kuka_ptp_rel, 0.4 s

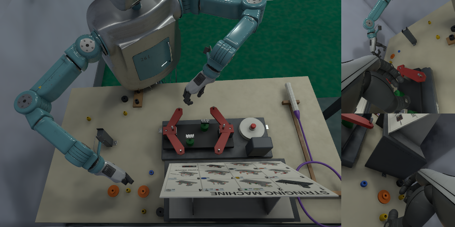R joints 66 77 -62 98 87 -50 -7, 525 -405 126, -1 0 -100, 91 42 -1, 24, tips 17 19 106, 16 74 108, 6 43 75. L joints 106 31 -87 102 108 -59 -23, 458 12 242, 3 -1 -100, 2 100 0, 30, tips 16 -26 123, 24 -71 125, 6 -71 125. Torso joints 247. Base. Camera 816 -279 972, -43 20 -88, 56 82 -9

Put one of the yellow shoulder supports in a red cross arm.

R: PTP_REL {A1 -2.91, A2 -5.75, A3 -5.40, A4 -10.75, A5 -4.50, A6 9.09, A7 3.23}
R: GRIP(18.7)
R: SET_thumb({thumb_x -0.2, thumb_y 2.6, thumb_z -0.6})
R: SET_index({index_x 0.4, index_y -3.9, index_z -0.9})
R: SET_middle({middle_x 0.0, middle_y 0.0, middle_z -2.3})
L: PTP_REL {A1 2.22, A2 19.76, A3 -0.75, A4 13.86, A5 -4.39, A6 1.34, A7 11.75}
L: GRIP(40.3)
SET_torso({t1 0.8})
